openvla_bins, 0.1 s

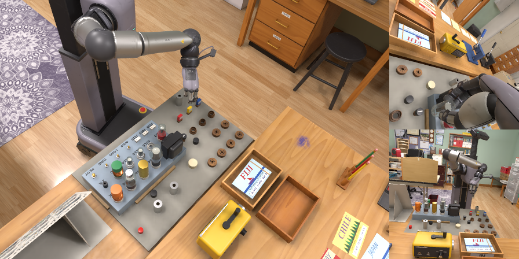R -10 -116 1117, -9 56 83, 7 83 -55, 12, tips 13 26 105, 21 51 106, 4 51 105, -8 36 46. Base. Camera 1089, 11 -56 -82

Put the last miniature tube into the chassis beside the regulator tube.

113 138 119 128 128 128 0 128 128 128 128 128 128 128 128 128 128 128 128 128 128 128
